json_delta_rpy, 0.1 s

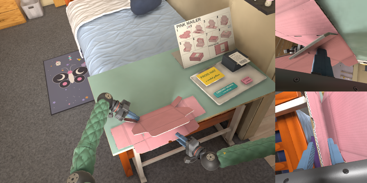R 674 1 5, 93 35 -11, 12 0 99, 30. L 856 164 45, -51 -65 -56, 79 -61 0, 0. Base. Camera 123 327 1129, 64 -17 -75, -36 -93 -10

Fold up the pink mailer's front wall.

{"right": {"position": {"x": 3.9, "y": 0.3, "z": -0.1}, "grip": 0.00}, "left": {"position": {"x": 3.1, "y": 0.2, "z": 3.7}, "rotation": {"roll": 0.0, "pitch": 0.0, "yaw": -0.1}}}
